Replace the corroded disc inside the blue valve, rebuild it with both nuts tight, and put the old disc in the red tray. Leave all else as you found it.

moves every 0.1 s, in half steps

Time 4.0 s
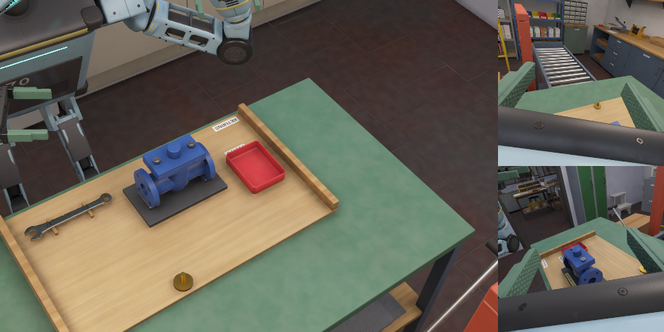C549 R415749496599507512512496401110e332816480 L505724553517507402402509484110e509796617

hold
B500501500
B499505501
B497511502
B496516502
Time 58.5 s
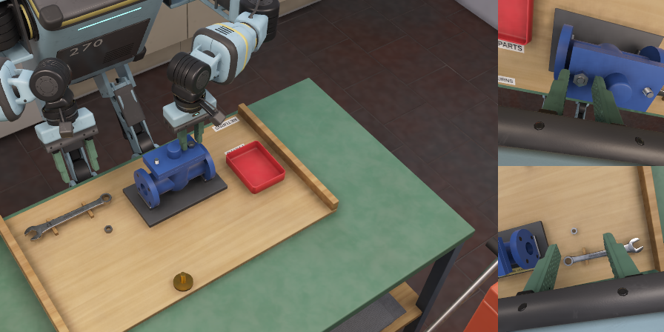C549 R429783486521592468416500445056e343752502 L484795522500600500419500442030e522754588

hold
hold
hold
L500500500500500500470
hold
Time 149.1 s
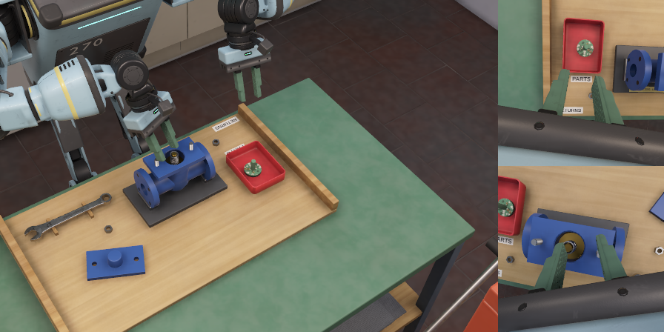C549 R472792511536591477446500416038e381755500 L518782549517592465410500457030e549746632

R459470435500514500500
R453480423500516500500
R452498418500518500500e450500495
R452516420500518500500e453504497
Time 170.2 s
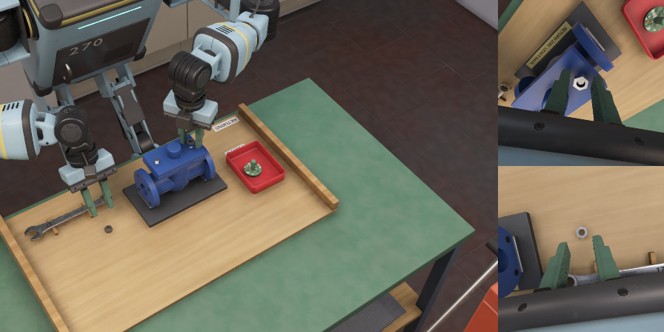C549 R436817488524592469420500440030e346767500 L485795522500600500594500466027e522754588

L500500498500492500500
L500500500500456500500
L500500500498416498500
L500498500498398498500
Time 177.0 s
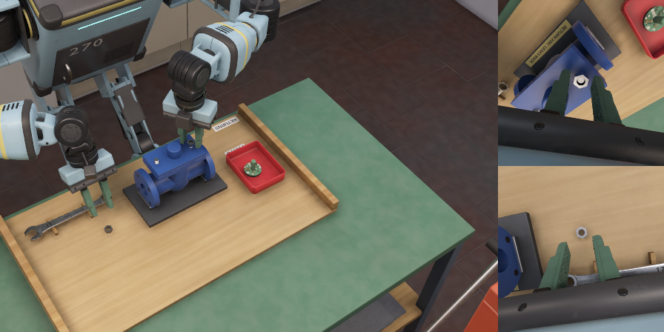C549 R436817488524592469420500440030e346767500 L485794522500600499595500468027e522755588

L500502500500454500500
L500500500500414500500
L500500500500398500500e501488504
L500500500500396500500
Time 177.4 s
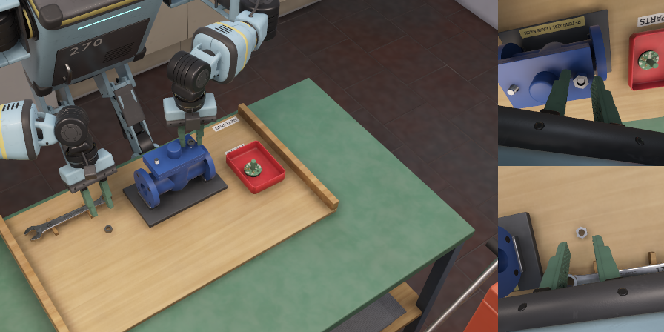C549 R436817488524592469420500440030e346767500 L485794522500600500595500530027e522753588

L500500500498396500500
L500502500498396500500
L500500500500396500500
L500498500500394500500
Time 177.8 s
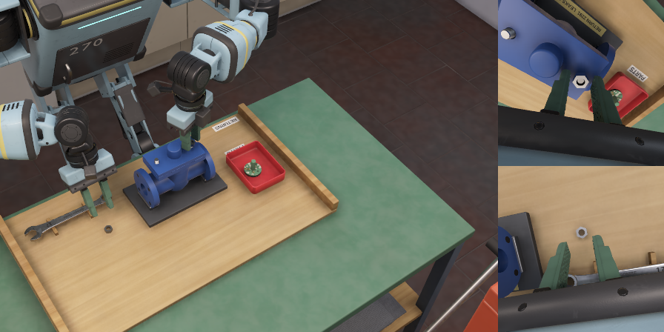C549 R436817488524592469420500440030e346767500 L485795522500600500545500589027e522753588

L500500500498394500500
L500500500498394500500
L500500500500394500500
L500500500500394500500
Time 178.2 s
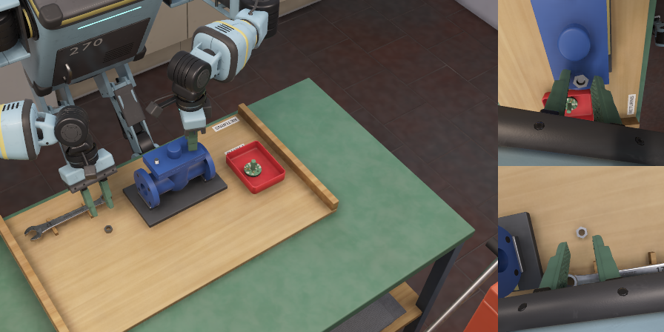C549 R436817488524592469420500440030e346767500 L485794522500600500466500594027e522752588

L500500500500396500500
L500500500498396500500e500486502
L500500500498394498500
L500498502500394498500
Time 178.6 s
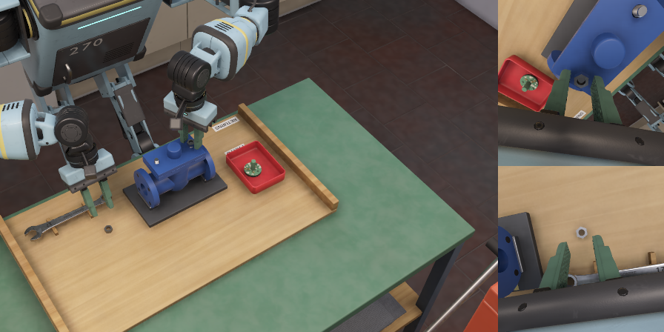C549 R436817488524592469420500440030e346767500 L485794522500600500409500541027e522750589

L500500500500394500500
L500500500498394500500
L500500500498396500500
L500500500500396500500
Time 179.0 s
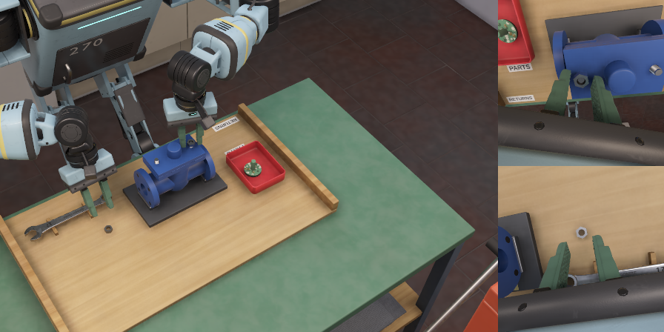C549 R436817488524592469420500440030e346767500 L485794522500600500407500463027e522749589

L500500500500394500500
L500500500500394500500
L500500500500394500500
L500500500500396500500
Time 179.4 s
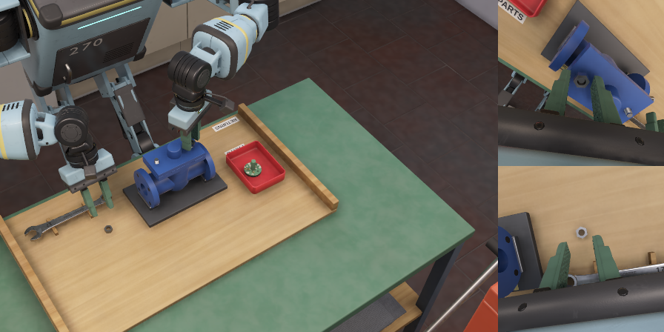C549 R436817488524592469420500440030e346767500 L484794522500600500462500407027e522747589

L500500500500394498500e498484502
L502500500500400498500
L500500500500438500500
hold
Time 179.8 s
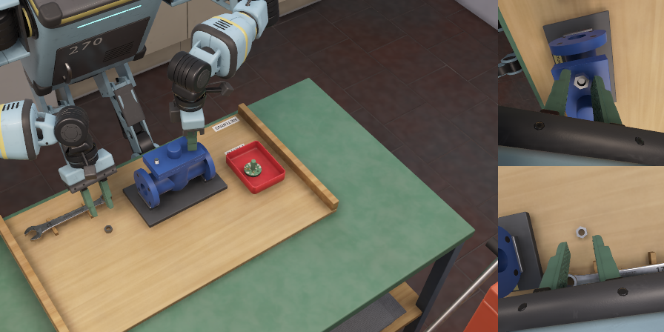C549 R436817488524592469420500440030e346767500 L484795522500600500519500402027e521745590

hold
hold
L500500500500500500473
hold
L500500500
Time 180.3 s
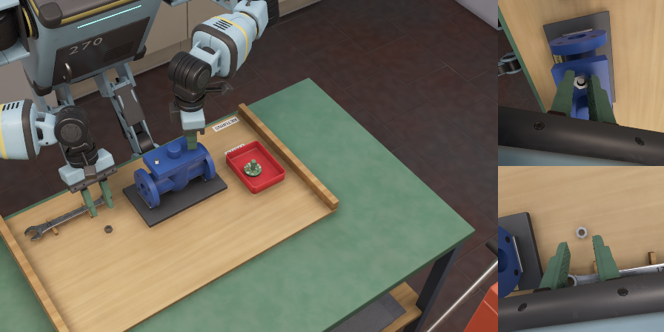C549 R436817488524592469420500440030e346766500 L485795522500600500520500402017e521745590

hold
L500500502500526500500
L500500502500570500500
L500500502500598500500
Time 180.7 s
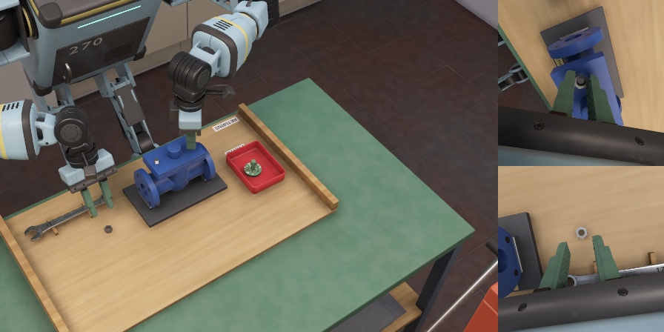C549 R436817488524592469420500440030e346766500 L485795522500600500495500400016e521746589

L500500502500606500500
L500500502502610500500
L500500502502610500500
L500500502502610502500
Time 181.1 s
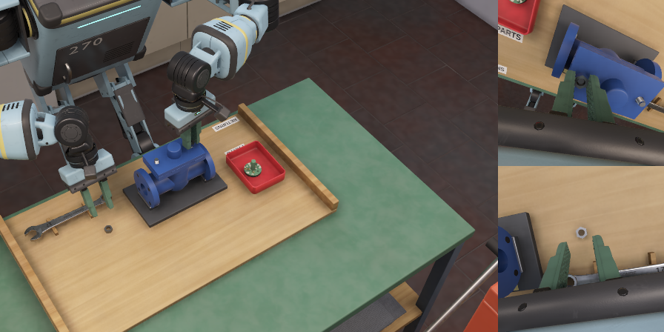C549 R436817488524592469420500440030e346766500 L485795522500600500423500436016e522748589

L500500502502610500500
L500500502502610500500
L500500502502608500500
L500500502502608500500
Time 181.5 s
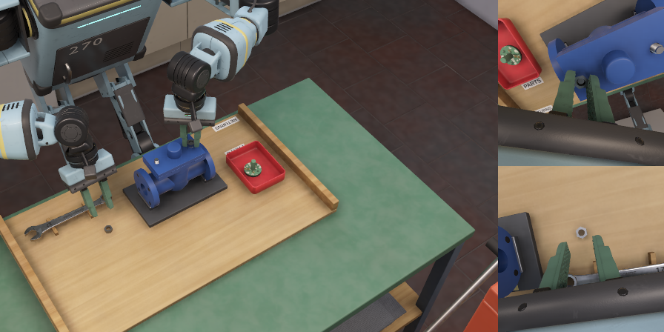C549 R436817488524592469420500440030e346766500 L485795522500600500401500513016e522750589

L500500502502610500500
L500500502502608500500
L500500502502608502500
L500500502502610502500
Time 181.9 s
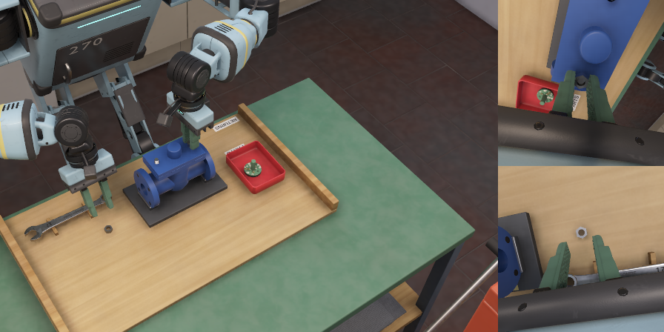C549 R436817488524592469420500440030e346766500 L484795522500600500443500582016e522752589

L500500502502610500500
L500500502502608500500
L500500502502610500500
L500500502502608500500
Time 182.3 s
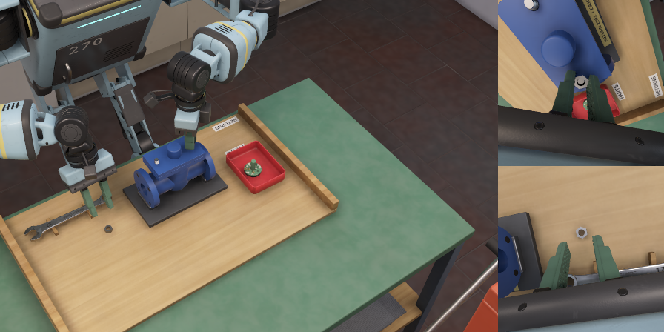C549 R436817488524592469420500440030e346766500 L484795522500600500524500597016e522753588

L500500500502608500500
L500500500502610500500
L500500500502608500500
L500500500502608500500
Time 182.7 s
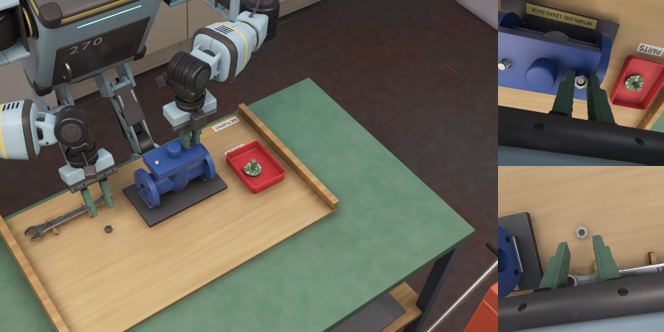C549 R436817488524592469420500440030e346766500 L485795522500600500588500548016e522754588

L500500500502608500500
L500500500500594500500
L500498500500570500500
L500498500502544500500
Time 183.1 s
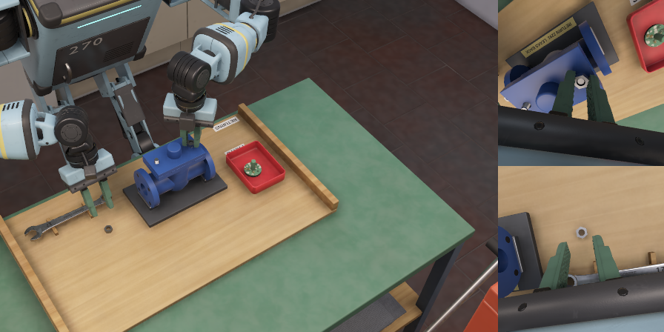C549 R436817488524592469420500440030e346766500 L485795522500600500599500487016e522755588

L500498500500528500500
L500498500500516500511
hold
L500498500500502500500
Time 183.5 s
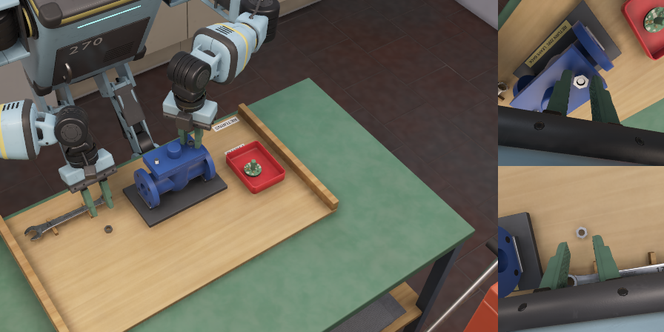C549 R436817488524592469420500440030e346766500 L485795522500600500595500468027e522755588

hold
L500502500500476500500
L500502500500432500500
L500500500500404500500
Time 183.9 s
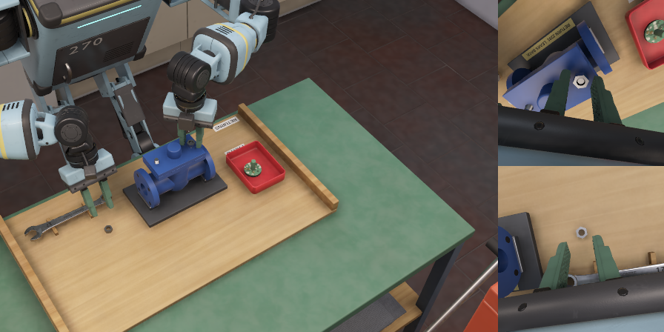C549 R436817488524592469420500440030e346766500 L485795522500600500598500481027e522755588

L500500500498396500500e502492502
L500500500498396500500
L500500500500394500500
L500498500500394500500
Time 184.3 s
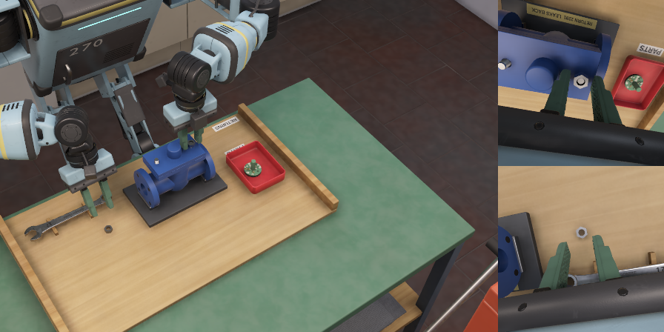C549 R436817488524592469420500440030e346767500 L485795522500600500576500565027e522753588

L500502500500394500500
L500500500498394500500
L500500500498396500500
L500500500500396500500e501488504
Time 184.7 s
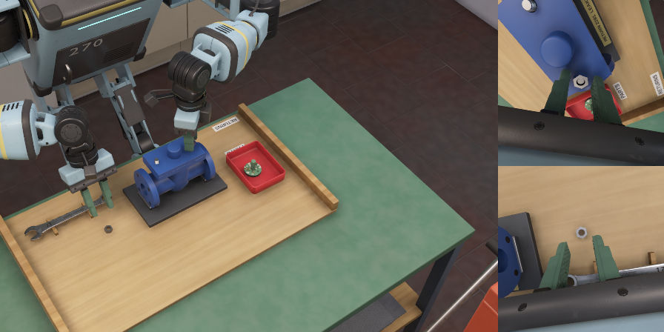C549 R436817488524592469420500440030e346767500 L484795522500600500516500599027e522753588

L500500500500394500500
L500500500500396498500
L500500500500394498500
L500498500498394500500
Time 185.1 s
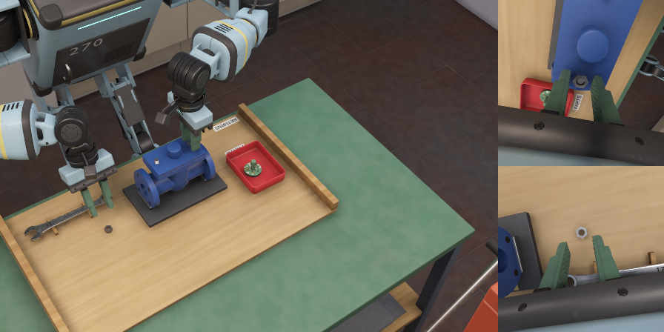C549 R436817488524592469420500440030e346767500 L484795522500600500432500573027e522751589

L500500500498396500500
L502502502500394500500
L500500500500394500500
L500500500500394500500
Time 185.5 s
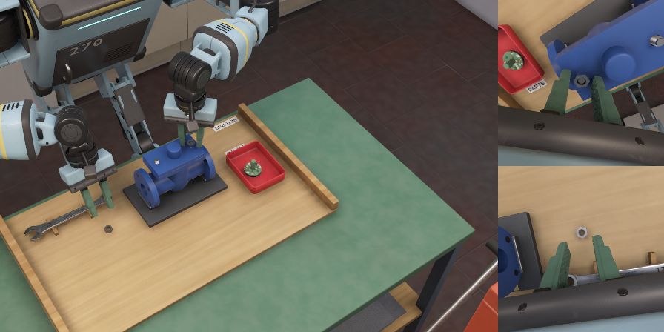C549 R436817488524592469420500440030e346767500 L485795522500600500400500502027e522750589

L500500500500394500500
L500500500498394498500
L500500500498394498500e498484500
L500500500500394500500
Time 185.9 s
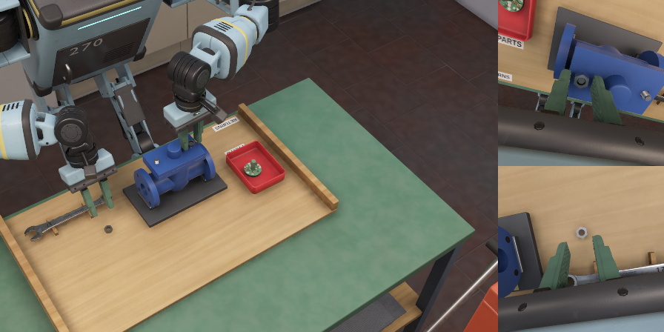C549 R436817488524592469420500440030e346767500 L485795522500600500429500429027e522748589

L500498500500394500500
L500500500500396500500
L500500500498394500500
L500500500500420500500
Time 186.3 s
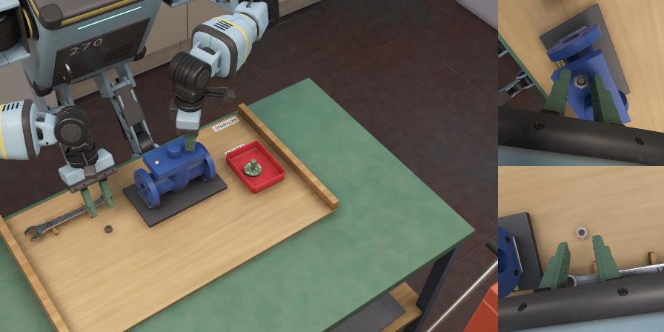C549 R436817488524592469420500440030e346767500 L485795522500600500503500400027e522746590

L500500500500464500500
L500500500500490500500
hold
hold
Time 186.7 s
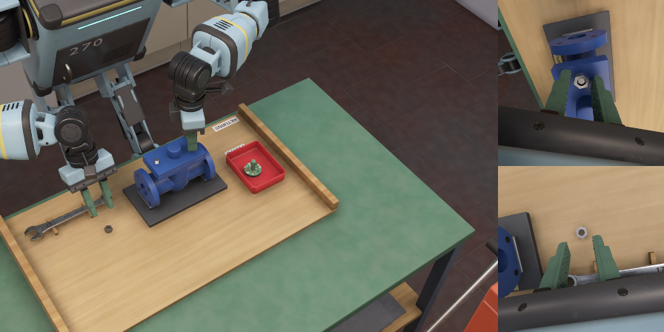C549 R436817488524592469420500440030e346767500 L485795522500600500520500402027e521746590

L500500500500500500473
hold
hold
hold
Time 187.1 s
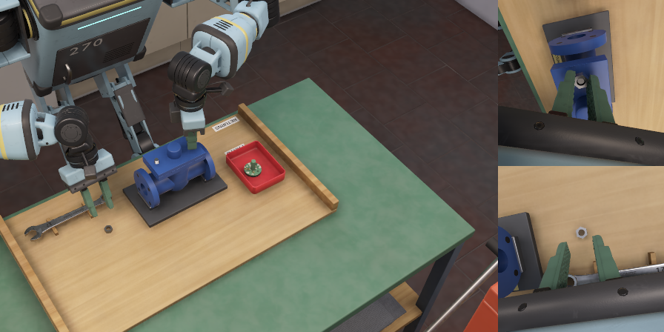C549 R436817488524592469420500440030e346767500 L485795522500600500520500402016e521746590

L500502502500526500500
L500502502500570500500
L500502502502600500500
L500502502502608500500
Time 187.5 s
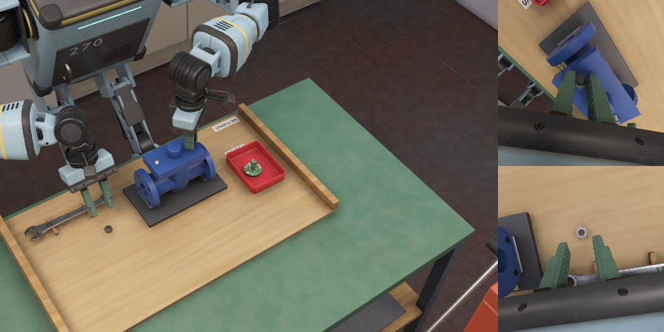C549 R436817488524592469420500440030e346767500 L485795522500600500465500406016e522747589

L498502502502610500500
L500500502502608500500
L500500502502608500500
L500500502502608500500
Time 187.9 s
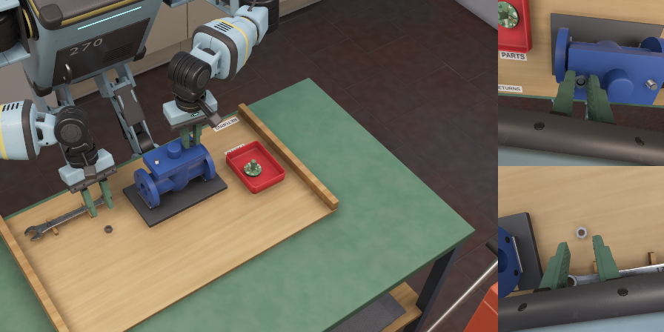C549 R436817488524592469420500440030e346767500 L485795522500600499407500462016e522749589

L500500502502608500500
L500500502502610500500
L500500502502610500500
L500500502502612500500
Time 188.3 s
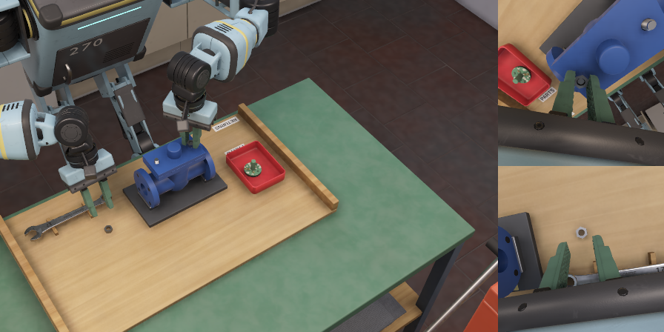C549 R436817488524592469420500440030e346767500 L484795522500600500410500544016e522751589

L500500502502608500500e500502500
L500500502502608500500
L500500502502610500500
L500500502502608500500
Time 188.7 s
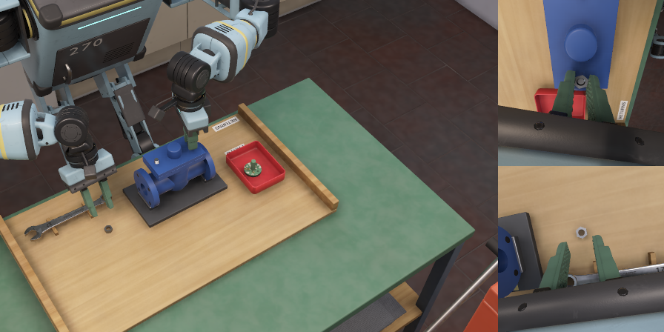C549 R436817488524592469420500440030e346767500 L484795522500600499472501596016e522752589

L500500502502608500500
L500500502502610500500
L500500502502610500500
L500500500502608500500
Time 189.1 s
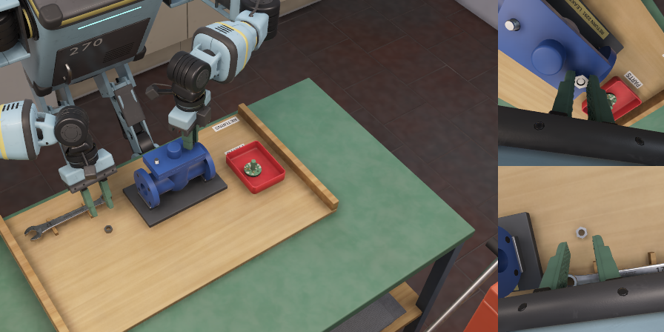C549 R436817488524592469420500440030e346767500 L484795522500600499552501585016e522753588

L500500500502608500500
L500500500502608500500
L500500500502608500500
L500500500502608500500
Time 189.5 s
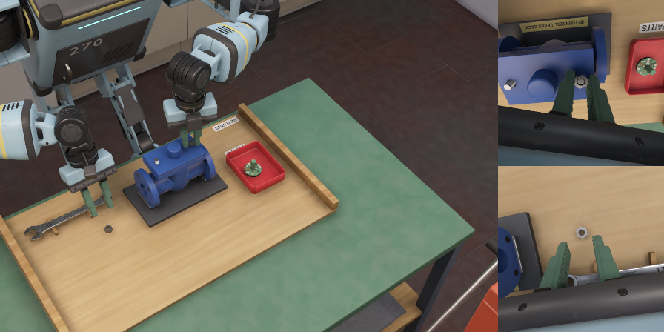C549 R436817488524592469420500440030e346767500 L485795522500600500598500520016e522754588

L500500500502594500500
L500500500502570500500
L500500500500546500500
L500500500500528500500
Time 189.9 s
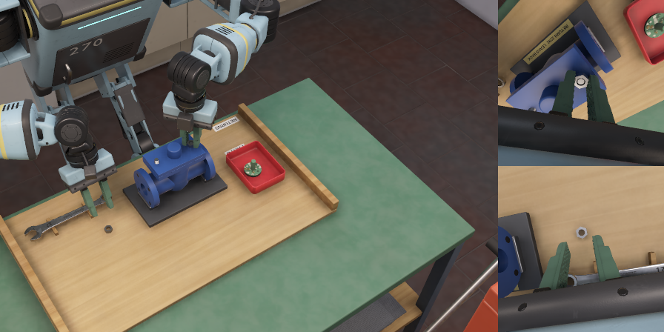C549 R436817488524592469420500440030e346767500 L485795522500600500596500472016e522755588

L500500500500516500511
hold
hold
hold
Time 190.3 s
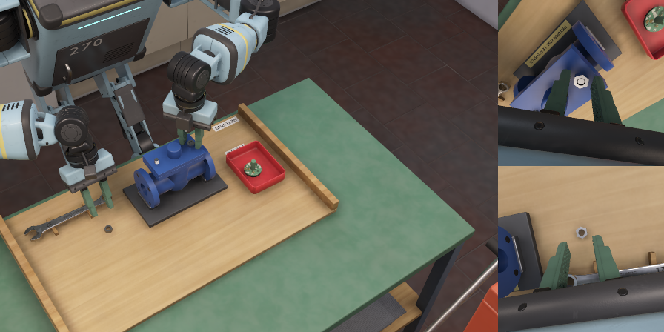C549 R436817488524592469420500440030e346767500 L485795522500600500595500467027e522755588

L500500500500476500500
L500500500500432500500
L500500500500404500500e500492502
L500500500500396500500
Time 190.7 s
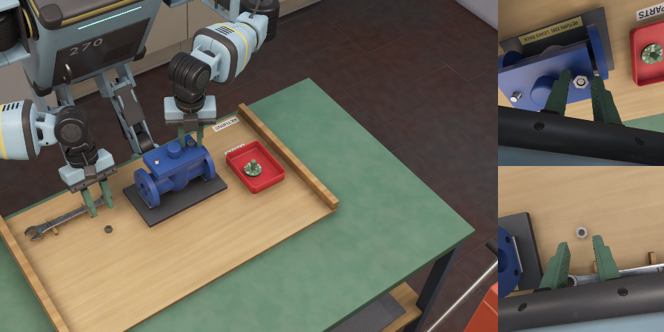C549 R436817488524592469420500440030e346767500 L485795522500600500598500520027e522754588

L500500500498394500500
L500500500498394500500
L500500500500396500500
L500500500500394500500
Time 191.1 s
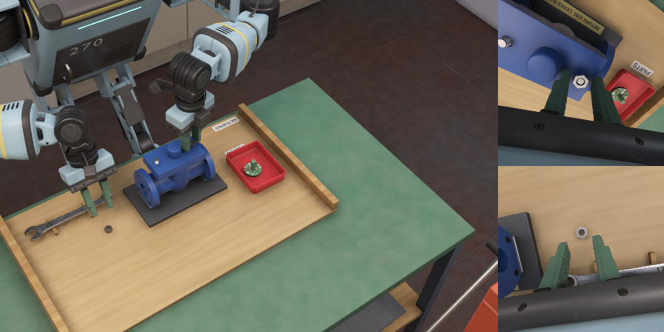C549 R436817488524592469420500440030e346767500 L484795522500600500554500584027e522754588

L500500500500394500500
L500500500500394500500
L500500500498394498500e500488502
L500500500498394498500
